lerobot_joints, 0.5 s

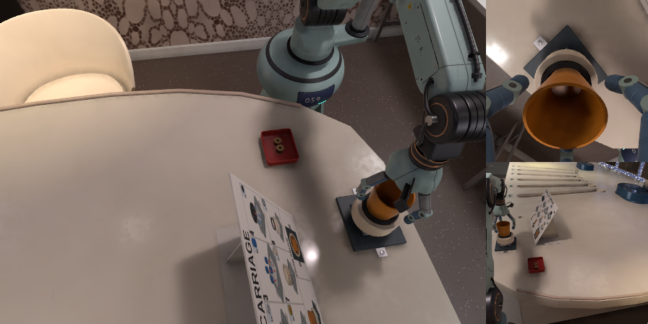R joints 10 35 67 1 72 158, 591 -106 137, 1 0 -100, -98 -19 -1, 98, tips 0 -57 147, 49 28 146, -49 28 147. Torso joints 302. Base. Camera 778 -492 723, -51 16 -84, 29 96 1
{"j1.pos": 10.4, "j2.pos": 35.2, "j3.pos": 66.7, "j4.pos": 1.4, "j5.pos": 72.0, "j6.pos": 158.1, "grip.pos": 69, "thumb_x.pos": 0.0, "thumb_y.pos": -57.1, "thumb_z.pos": 146.6, "index_x.pos": 49.5, "index_y.pos": 28.3, "index_z.pos": 146.5, "middle_x.pos": -49.3, "middle_y.pos": 28.2, "middle_z.pos": 146.8, "t1.pos": 302.0, "forward.pos": 0.0, "left.pos": 0.0, "turn_left.pos": 0.0}

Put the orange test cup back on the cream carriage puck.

{"j1.pos": 10.5, "j2.pos": 34.0, "j3.pos": 61.9, "j4.pos": 1.4, "j5.pos": 78.0, "j6.pos": 158.2, "grip.pos": 69, "thumb_x.pos": 0.0, "thumb_y.pos": -57.7, "thumb_z.pos": 146.5, "index_x.pos": 50.3, "index_y.pos": 28.8, "index_z.pos": 146.4, "middle_x.pos": -49.3, "middle_y.pos": 27.7, "middle_z.pos": 146.8, "t1.pos": 302.0, "forward.pos": 0.1, "left.pos": 0.0, "turn_left.pos": 0.0}
